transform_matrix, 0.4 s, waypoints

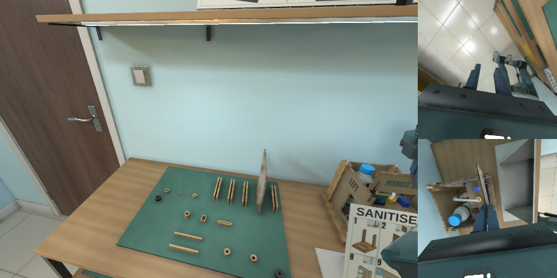R 219 -689 289, -11 -17 -98, -84 55 0, 5. L 308 350 377, 0 0 -100, 0 -100 0, 31. Base. Head -24 30. Camera 112 -37 620, 79 -35 -50, -41 -91 0
right matrix: -0.539 -0.835 -0.109 0.219 -0.817 0.550 -0.171 -0.689 0.203 -0.003 -0.979 0.289; gripper: 0.005
left matrix: 1.000 0.001 0.001 0.308 0.001 -1.000 0.004 0.350 0.001 -0.004 -1.000 0.377; gripper: 0.031
base: 0.000 0.000 0.000
head: -0.419 0.524

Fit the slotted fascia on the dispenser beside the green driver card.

right matrix: -0.557 -0.823 -0.113 0.213 -0.805 0.568 -0.170 -0.694 0.204 -0.004 -0.979 0.274
left matrix: 1.000 -0.001 0.000 0.308 -0.001 -1.000 -0.001 0.350 0.000 0.001 -1.000 0.376
head: -0.417 0.527
